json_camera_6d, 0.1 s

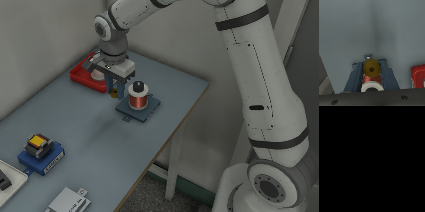R -127 -41 1017, -5 72 70, -82 -43 38, 29. Base. Camera 821, 5 -71 -70
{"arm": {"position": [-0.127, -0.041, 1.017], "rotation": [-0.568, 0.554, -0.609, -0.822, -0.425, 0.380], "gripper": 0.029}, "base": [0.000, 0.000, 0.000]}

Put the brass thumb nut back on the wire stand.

{"arm": {"position": [-0.099, -0.070, 1.035], "rotation": [-0.168, 0.684, -0.710, -0.985, -0.151, 0.087], "gripper": 0.000}, "base": [0.000, 0.000, 0.000]}
